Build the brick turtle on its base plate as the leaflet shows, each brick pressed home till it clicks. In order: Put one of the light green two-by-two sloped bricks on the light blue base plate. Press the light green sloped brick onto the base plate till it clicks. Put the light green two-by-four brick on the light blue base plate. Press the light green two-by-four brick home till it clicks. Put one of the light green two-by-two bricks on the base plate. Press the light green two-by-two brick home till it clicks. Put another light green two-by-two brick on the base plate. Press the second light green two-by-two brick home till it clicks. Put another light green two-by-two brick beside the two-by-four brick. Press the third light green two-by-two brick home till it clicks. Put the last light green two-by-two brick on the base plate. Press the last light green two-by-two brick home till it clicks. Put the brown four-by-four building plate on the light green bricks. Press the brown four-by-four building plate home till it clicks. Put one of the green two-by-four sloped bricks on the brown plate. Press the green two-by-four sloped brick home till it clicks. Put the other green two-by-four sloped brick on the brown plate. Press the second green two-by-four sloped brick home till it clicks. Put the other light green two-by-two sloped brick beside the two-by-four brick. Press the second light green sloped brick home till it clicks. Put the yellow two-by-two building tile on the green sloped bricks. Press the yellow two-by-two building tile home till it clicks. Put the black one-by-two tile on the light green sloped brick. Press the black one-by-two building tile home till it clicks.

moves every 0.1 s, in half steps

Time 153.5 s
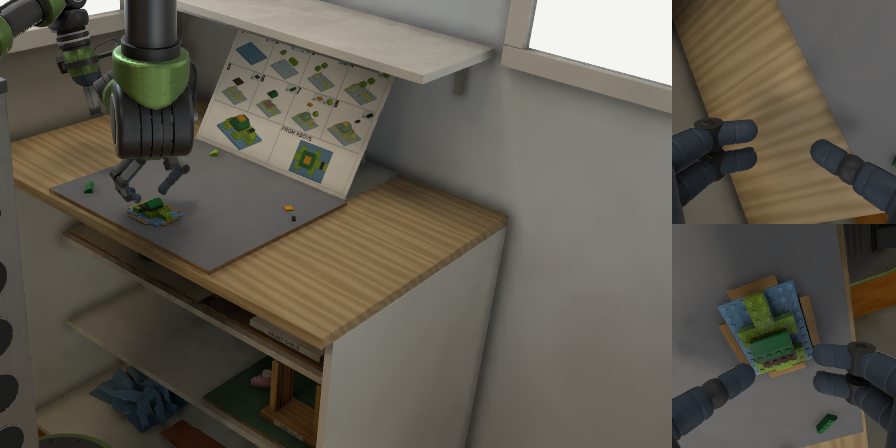C528 R428688610487599508422495437041t500470630i512528631m488528631e447613515 L395664662512587548530543415037t500528630i512473631m488473630e356611568

R469470421497452483500
R474480434498458485500
R484488458
hold
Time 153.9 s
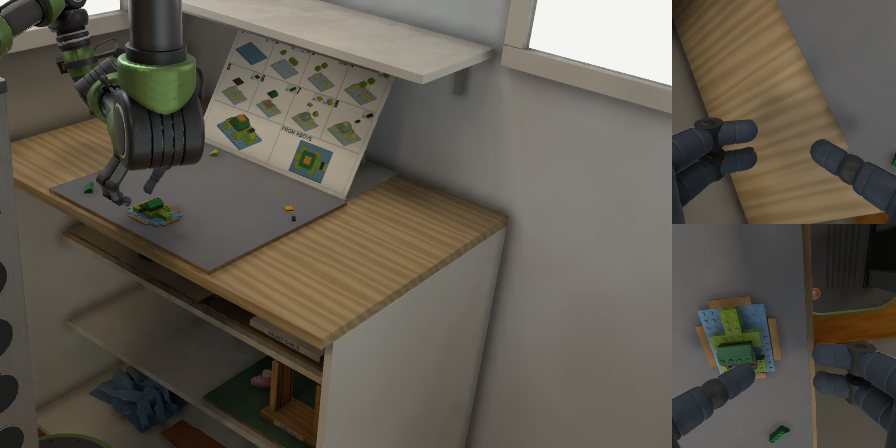C528 R424685601493600505436499423041t500470630i512528631m488528631e451612507 L395664661512587548530543415037t500528630i512473631m488473630e356611568

hold
hold
hold
Rt500496500i500504500m500504500
